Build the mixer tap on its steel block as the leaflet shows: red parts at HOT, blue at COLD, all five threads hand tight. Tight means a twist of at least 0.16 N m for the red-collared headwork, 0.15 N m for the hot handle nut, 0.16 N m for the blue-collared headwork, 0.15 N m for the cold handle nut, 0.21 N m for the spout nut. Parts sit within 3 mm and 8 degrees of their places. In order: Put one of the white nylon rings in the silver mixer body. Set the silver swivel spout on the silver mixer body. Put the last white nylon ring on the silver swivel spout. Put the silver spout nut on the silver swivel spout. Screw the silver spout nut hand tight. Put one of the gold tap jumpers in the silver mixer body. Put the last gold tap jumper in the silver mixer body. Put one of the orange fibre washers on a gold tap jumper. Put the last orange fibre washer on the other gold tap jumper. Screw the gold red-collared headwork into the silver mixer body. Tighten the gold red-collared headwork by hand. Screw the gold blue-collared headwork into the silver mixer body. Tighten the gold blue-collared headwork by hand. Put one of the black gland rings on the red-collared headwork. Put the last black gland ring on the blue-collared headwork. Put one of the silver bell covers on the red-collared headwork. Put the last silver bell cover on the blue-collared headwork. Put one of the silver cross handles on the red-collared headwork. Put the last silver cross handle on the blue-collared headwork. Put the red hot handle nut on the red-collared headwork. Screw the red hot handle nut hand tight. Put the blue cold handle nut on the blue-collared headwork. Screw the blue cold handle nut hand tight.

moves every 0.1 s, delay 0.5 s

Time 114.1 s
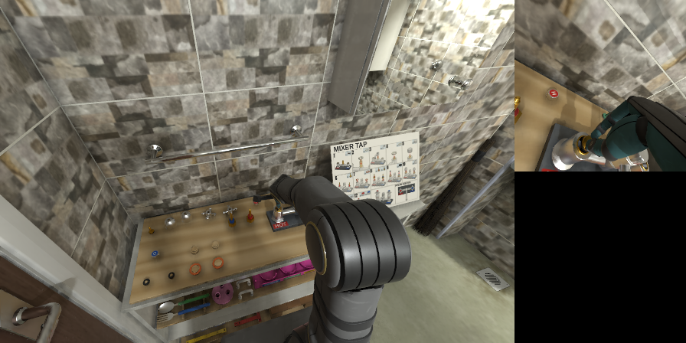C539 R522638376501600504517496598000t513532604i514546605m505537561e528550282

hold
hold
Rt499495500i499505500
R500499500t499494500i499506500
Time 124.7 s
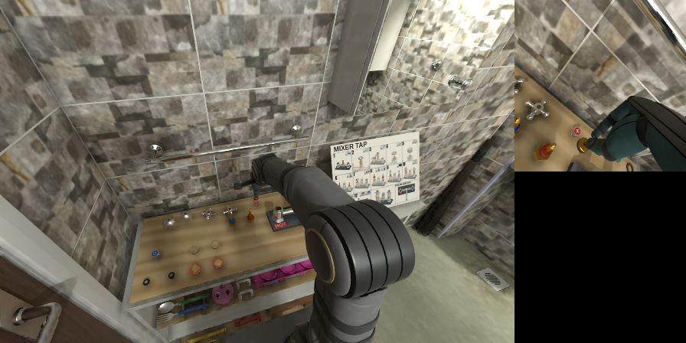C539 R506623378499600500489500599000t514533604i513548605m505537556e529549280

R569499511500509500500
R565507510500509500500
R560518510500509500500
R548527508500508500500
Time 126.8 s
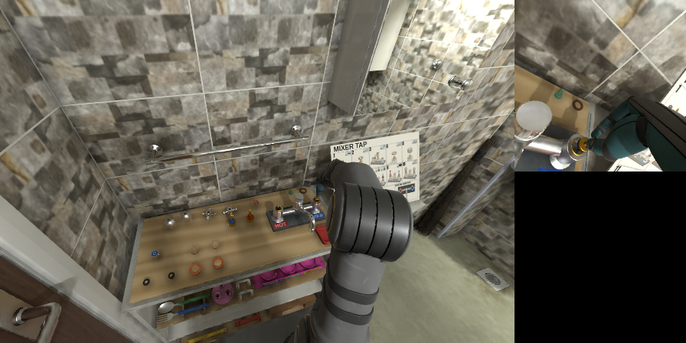C539 R559634386498600502517498599000t513532604i514547605m505537556e537553292

R500507500
R500507500
R500507501
R500507501
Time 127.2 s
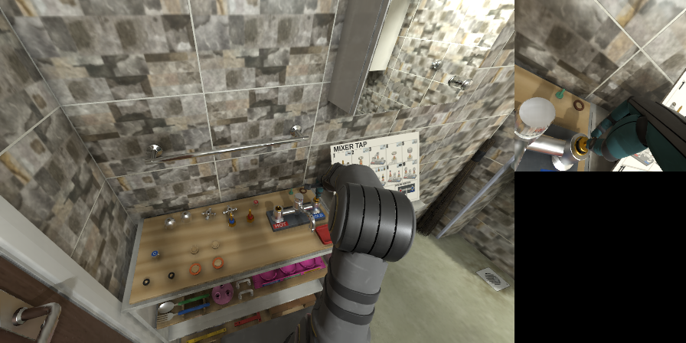C539 R559636386498600504517497598000t513532604i514547605m505537556e538553292

R500506501
hold
hold
hold
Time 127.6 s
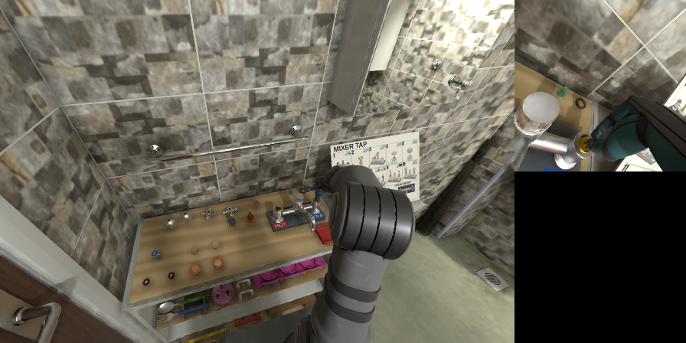C539 R559639386498600503517497599000t513532604i514547605m505537556e538554293

R500500500
hold
Ri500497499
Rt500501500i500503501m500499503
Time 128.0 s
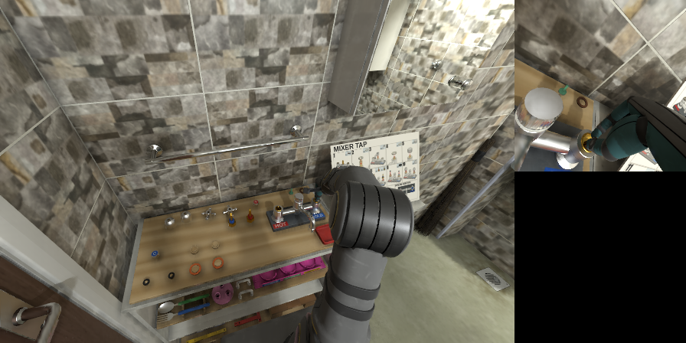C539 R559640386498600504517497598000t513532604i514547605m505537556e539554294

Rt500487503i500514503m499498517
Rt499472503i502526503m498517540
Rt500465500i505534499m499544544
Rt500471497i505523498m500547530
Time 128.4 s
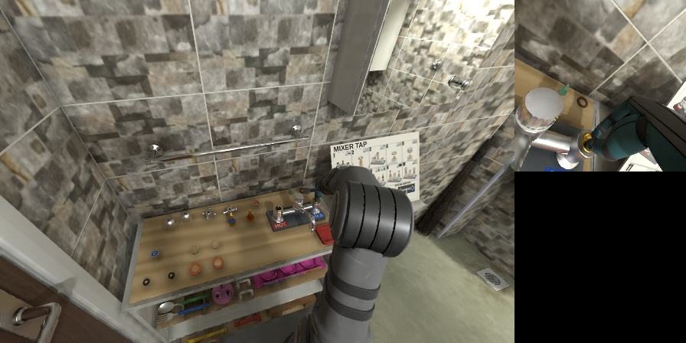C539 R559640386498600504517497598000t513532604i514547605m505537556e539554294

Rt500480496i505513498m501534511
Ri503510497m501517500
Rm501511500
Rt500502501i500503499m501503500
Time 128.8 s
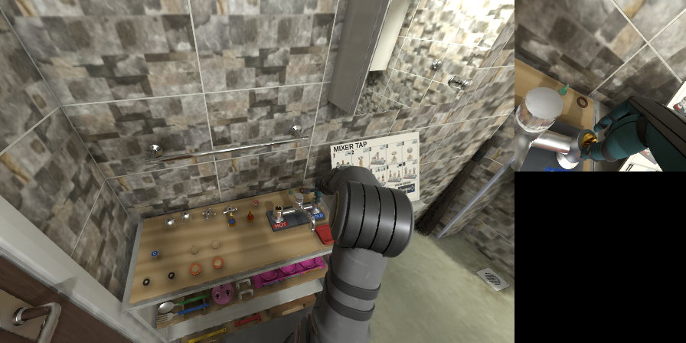C539 R559640386498600504517497598039t513509607i515572608m504550595e539554294

R500495500t500509501i500494500m501491500
R500487500t500512501i500487501m500488500
R497476498500496500500t500511500i500487500m500489499
R493467496500492500500t500509500i500488500m500489500
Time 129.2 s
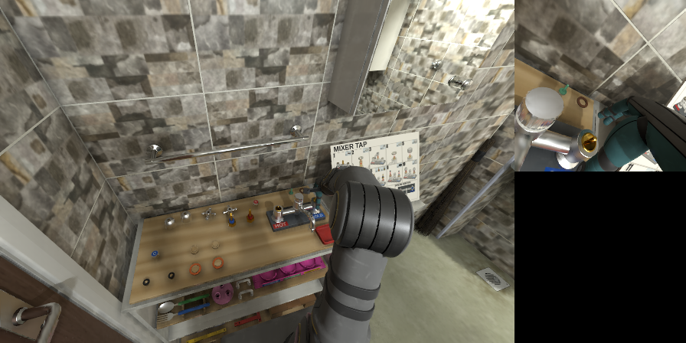C539 R559640386498600504517497598080t513490603i520587605m505586605e539554294

R482465489500486500500i500495500m500495500
R470467481500481500500t500503498i500495500m500495500
R458476474500477500500t500497500i500499500m500499500
R451487470500476499500t500503500i500495500m500495500
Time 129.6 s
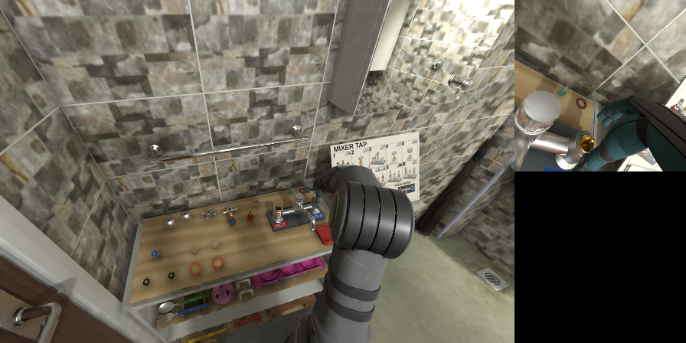C539 R559636385498600504515497599060t513503607i520575605m505575605e538553292

R447498468500475499500i500499500m500498500
R446506467500475500500
R446512467500474500500t500499500i500501500
R446515467500474500500t500504500i500498500m500498500
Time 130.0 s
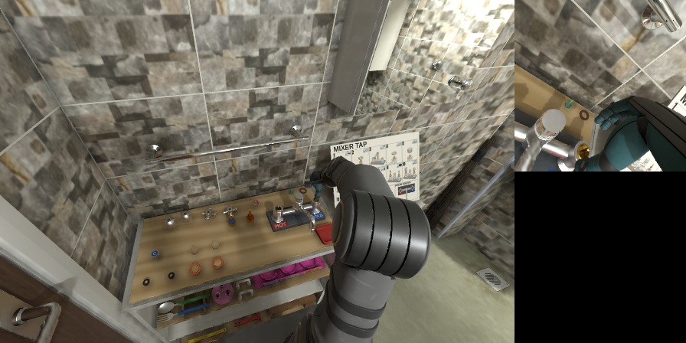C539 R551626380497600503497496600051t513506605i520569605m505570605e536550283

R447516468500475500500t500502500i501500500m500501500
R447517468500475500500t500504500i500498500m500499500
R448517468500475500500t500501500i500501500m500501500
R448517468500475500500
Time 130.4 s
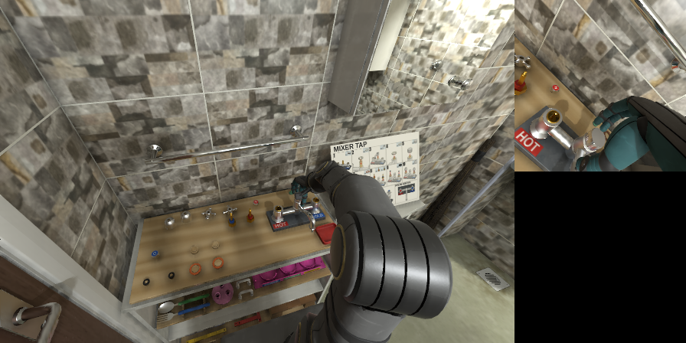C539 R531628369498600503466496594047t513508605i520568605m505568605e532548275

R448517468500475500500
R448517468500475501500
R448517468500475501500
R448517468500475501500
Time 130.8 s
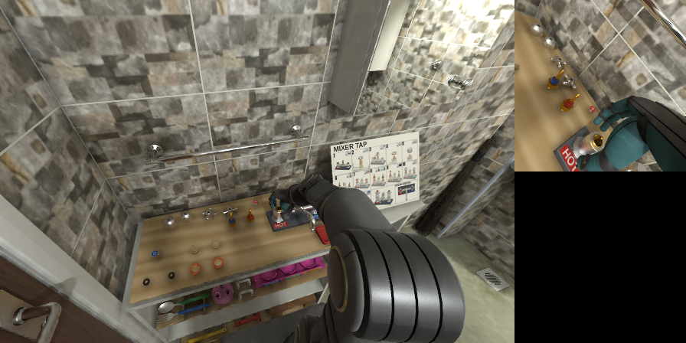C539 R516632359497600503444496583043t513511605i520567605m505567605e530548270

R448517468500475500500
R448518468500475500500
R451517470500477500500
R456516473500479501500
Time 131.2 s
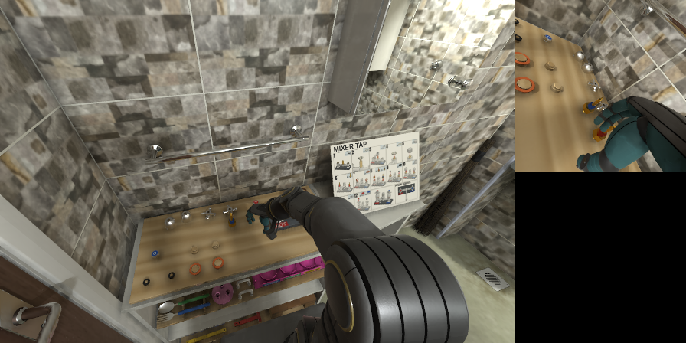C539 R498638349497600503423496563044t513511605i520568605m505568605e530548270

R465515478500484501500
R474515484
R484511490500495500500
R492507495
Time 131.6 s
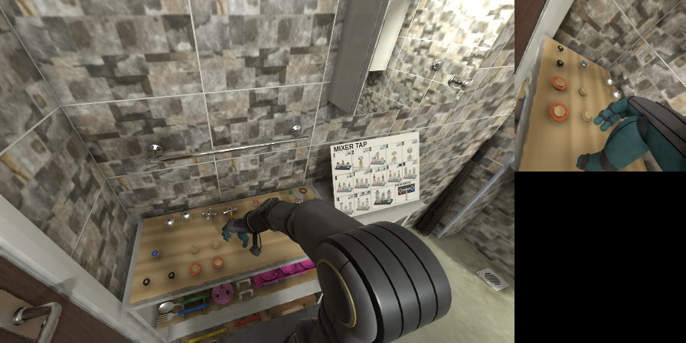C539 R481644338496600502408496539044t513511605i520568605m505568605e528548274

hold
hold
hold
R501500501
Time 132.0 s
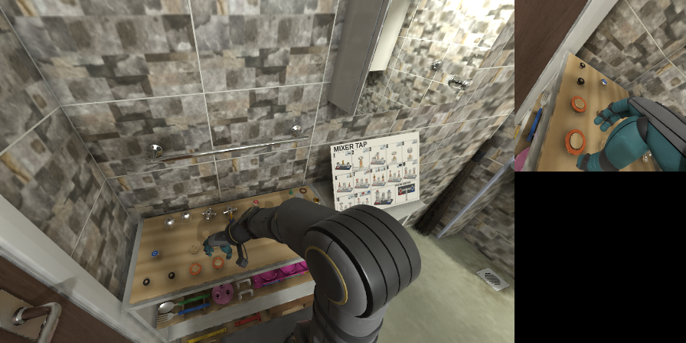C539 R471649332496600501403496526044t513511605i520568605m505568605e527549279

R501505502
R501511502
R501517502
R501520502e502505521
R501518501
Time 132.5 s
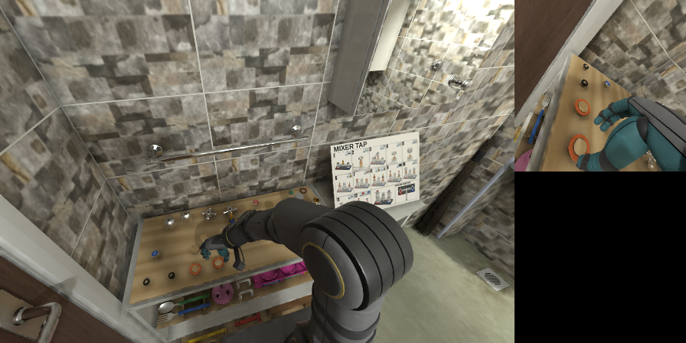C539 R470650331496600501403496525044t513511605i520568605m505568605e527549279

R501514501
R501508500
hold
hold
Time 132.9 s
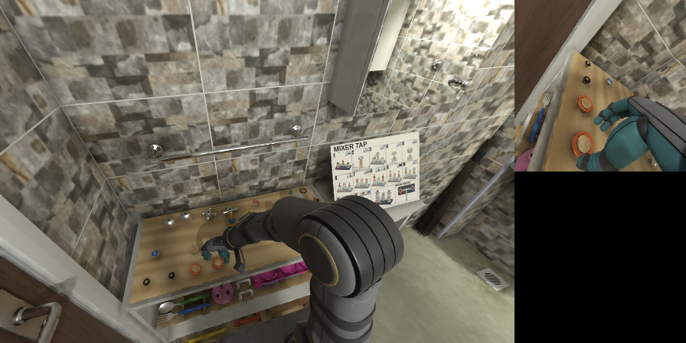C539 R470654332496600501403496525044t513511605i520568605m505568605e526550284

hold
R500500501
hold
Rt500505500i500495500m500495500
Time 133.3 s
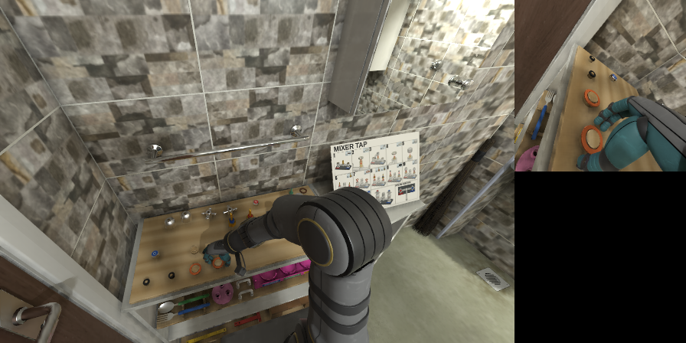C539 R470658332496600501403496525044t513511605i520568605m505568605e527551288

hold
Rt500505500i500495500m500495500
Rt500505500i500495500m500495500
Rt500504500i500495500m500495500
Rt500500499i500497500m500495500
Rt500504499i500499499m500499499
Rt500505499
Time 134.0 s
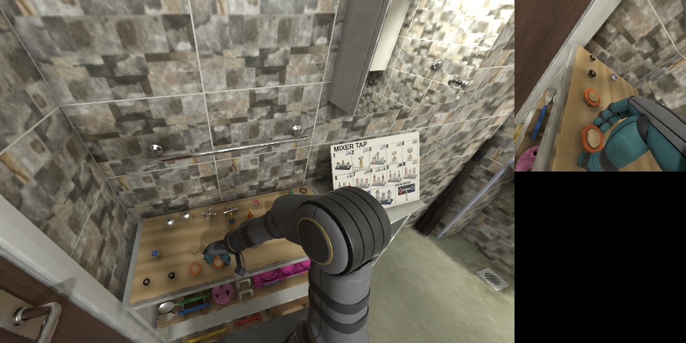C539 R470658332496600501403496525036t513514605i520564605m505564605e527551288

R501497500
R501492501i499498500m500499500
R505486504500501500500
R512482510500502500500m500498500
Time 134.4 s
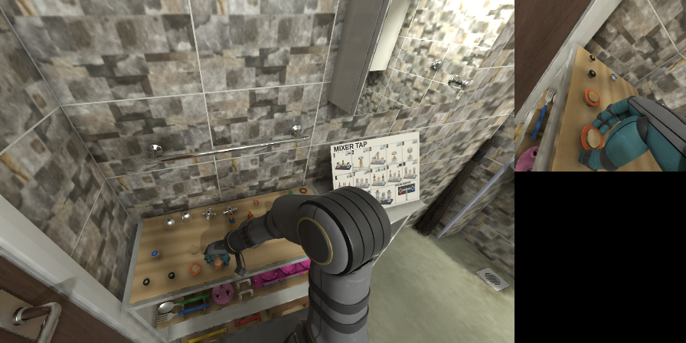C539 R470658332496600501403496525032t513515605i520561606m505560606e527551288

R521480517500504500500
R529478524500506500500
R535476530500509500500
R541474535500510500500
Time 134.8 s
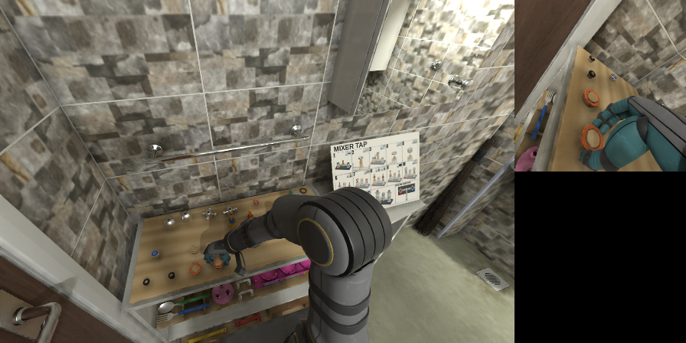C539 R470657332496600501403496525032t513517604i520562605m505561605e527551286

R544473538500511500500
R546473539500512500500
R547474539500512500500
R547474539500512500500
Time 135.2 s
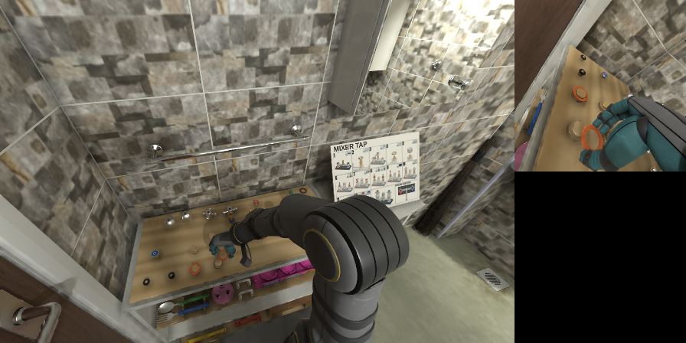C539 R479649339496600502405495531032t513517604i520562605m505561605e528549281

R548476540500512500500
R548478540500512500500
R548482540500511499500
R546489539500511499500
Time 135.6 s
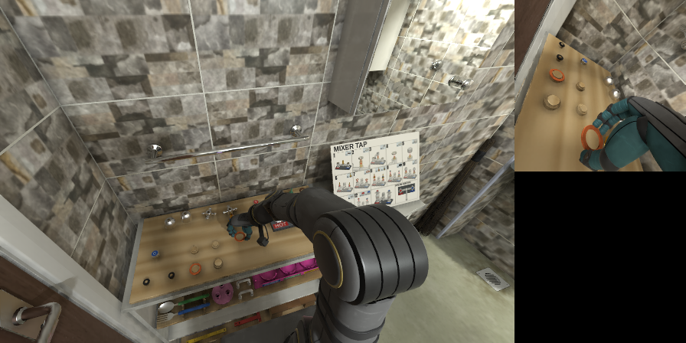C539 R491641350496600502409495542032t513517604i520562605m505561605e530549279

R540499534500510499500
R532510527500508500500
R522517519500506500500
R513519511
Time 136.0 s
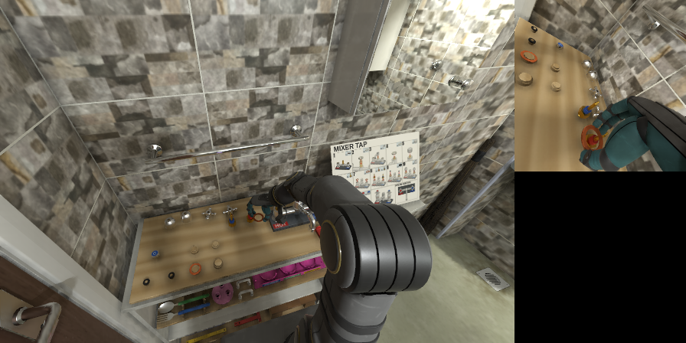C539 R507633363496600503416495553032t513517604i520562605m505561605e533550283

R506516505
R502510502
hold
hold
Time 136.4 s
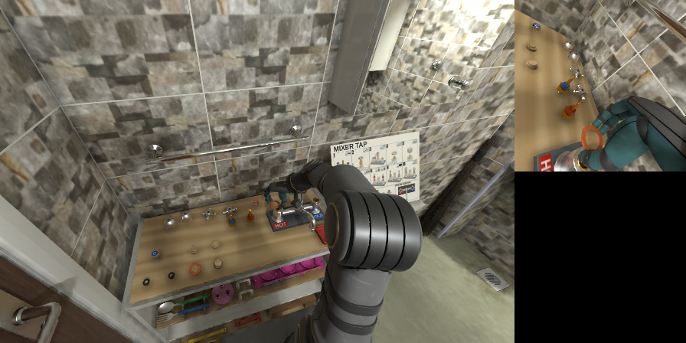C539 R520634374497600503422496563032t513517604i520562605m505561605e536552290

hold
hold
R500501501
R500502501
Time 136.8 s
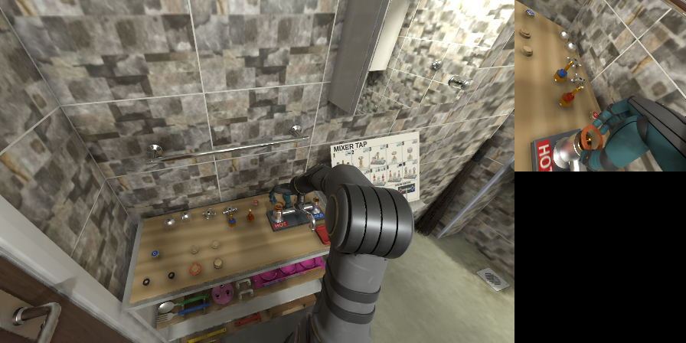C539 R522638375497600503423496564032t513517604i520562605m505561605e537553293

R500504502
R500505501
R500505501
R500505500
R500505500
R499504500
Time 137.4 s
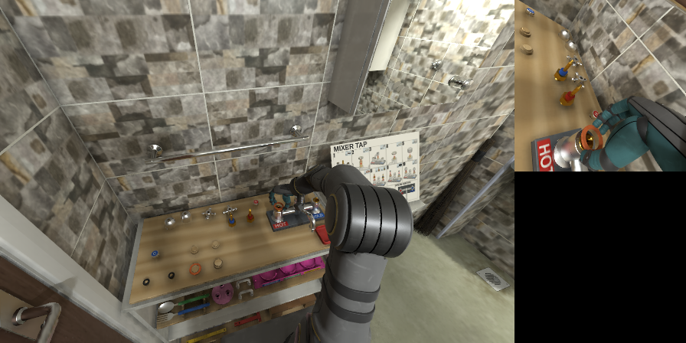C539 R522639375497600503423496564032t513517604i520562605m505561605e537553293

hold
R500501500
hold
R502501500
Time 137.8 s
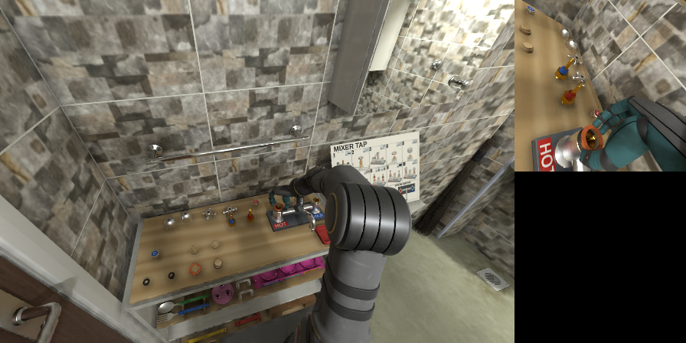C539 R522641376497600503423496564032t513517604i520562605m505561605e537554294

R501501501
hold
hold
R499500501
hold
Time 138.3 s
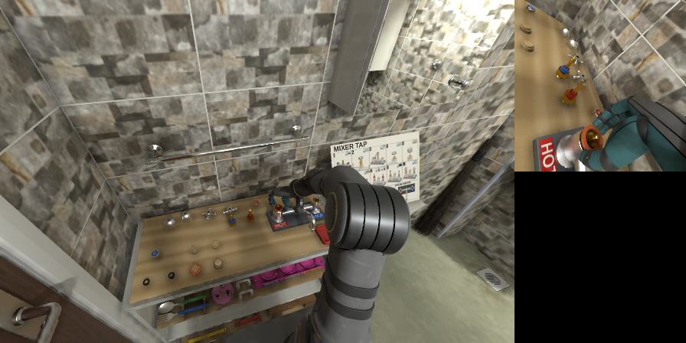C539 R522642375497600503423496564032t513517604i520562605m505561605e537554294

R499501500
hold
hold
R501501500
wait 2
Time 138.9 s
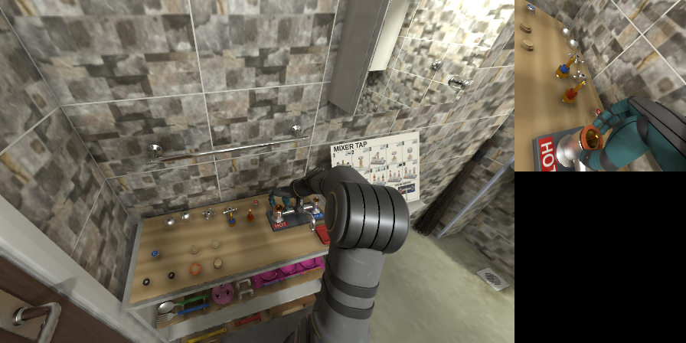C539 R522642376497600503423496564032t513517604i520562605m505561605e538554295

R500501500
hold
hold
hold
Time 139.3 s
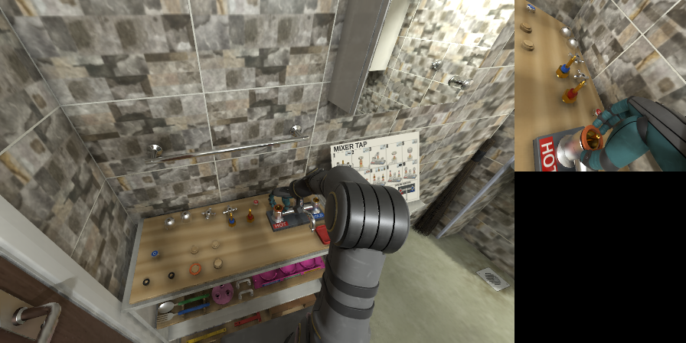C539 R522642376497600503423496564032t513517604i520562605m505561605e538554295

Rt500502500i500499500m500499500
R500499501t501500500i500500501m500499500
R500498501t500499500i500501500m500501500
Rt500498500i500502500m500502500
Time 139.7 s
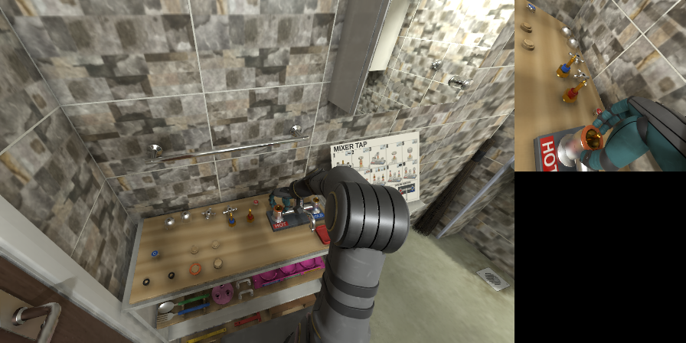C539 R522642376497600503423496564033t513516604i520562606m505561605e538554295

R500498500t500498500i500503500m500503500
R500496500t500497500i500503500m500503500
R500492500t500496500i500504500m500505500
R499488499500499500500
R489489492500496500500
R478491484500493500500
R464496474500489500500
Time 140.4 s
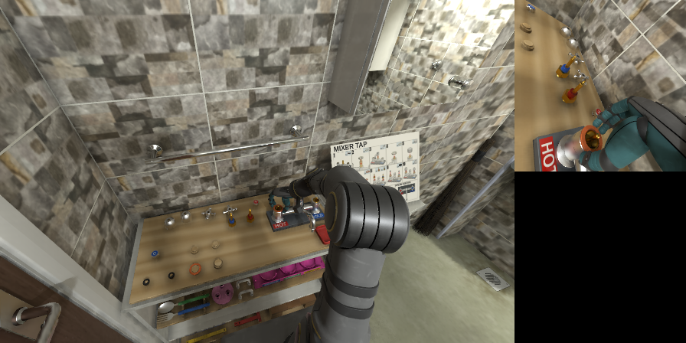C539 R522642376497600503423496564038t513514604i520565606m506564605e537554294

R455500468500485500500
R449505464500483500500
R446507461500481500500
R444508460500481500500
